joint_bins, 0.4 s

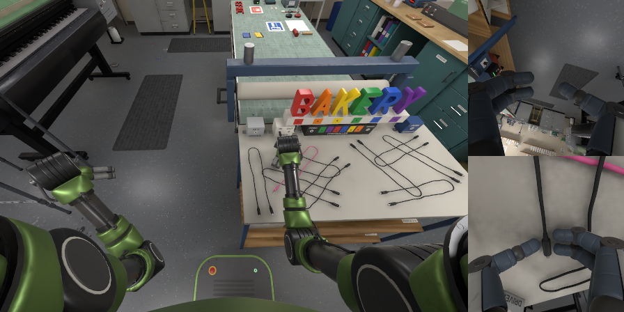R joints -2 11 100 -15 -73 -149, 595 -217 -1, 4 9 -100, -89 46 0, 16, tips 0 -16 127, 12 16 129, -12 17 129. L joints 42 7 134 -12 -104 -120, 425 483 164, 48 -11 -87, -11 98 -19, 31, tips 0 25 130, 12 -24 131, -12 -24 131. Torso joints 575. Base. Head 0 55. Camera 105 1 750, 57 0 -82, 0 -100 0

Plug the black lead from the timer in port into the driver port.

128 128 127 128 129 128 51 128 125 130 128 130 130 128 128 128 127 128 127 127 128 128 64 128 128 128 128 128 128 128 128 128 128 128 128 128 128 128
